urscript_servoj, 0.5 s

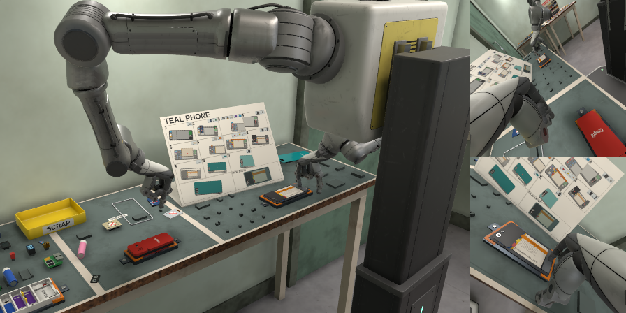R joints 10 55 -77 126 -14 -72 92, 358 -218 36, -7 0 -100, 100 -4 -7, 46, tips 11 7 134, 15 92 135, 7 47 80, -11 43 71. L joints 78 66 -139 102 13 22 32, 467 302 97, 0 -1 -100, 3 100 -1, 0, tips 22 -48 87, 19 -51 134, 7 -47 80, -11 -44 71. Torso joints 899. Base. Camera -518 901 697, 69 -62 -37, -66 -75 2
servoj([0.1808, 0.9618, -1.3469, 2.2047, -0.2365, -1.2578, 1.6066]) # right
rq_move(142) # right
set_thumb([0.011, 0.007, 0.134]) # right
set_index([0.015, 0.092, 0.135]) # right
set_middle([0.007, 0.047, 0.080]) # right
set_ring([-0.011, 0.043, 0.071]) # right
servoj([1.3639, 1.1534, -2.4285, 1.7749, 0.2264, 0.3884, 0.5636]) # left
rq_move(255) # left
set_thumb([0.022, -0.048, 0.087]) # left
set_index([0.019, -0.051, 0.134]) # left
set_middle([0.007, -0.047, 0.080]) # left
set_ring([-0.011, -0.044, 0.071]) # left
set_torso([0.899])
set_base([0.000, 0.000, 0.0000])

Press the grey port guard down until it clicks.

servoj([0.1901, 0.9634, -1.3436, 2.2057, -0.1839, -1.2611, 1.5886]) # right
rq_move(137) # right
set_thumb([0.012, 0.007, 0.134]) # right
set_index([0.019, 0.098, 0.136]) # right
set_ring([-0.011, 0.043, 0.070]) # right
servoj([1.3695, 1.1499, -2.4325, 1.7710, 0.2273, 0.3936, 0.5688]) # left
set_thumb([0.023, -0.048, 0.087]) # left
set_index([0.019, -0.051, 0.135]) # left
set_ring([-0.011, -0.043, 0.071]) # left
set_torso([0.898])
set_base([0.000, 0.000, -0.0001])
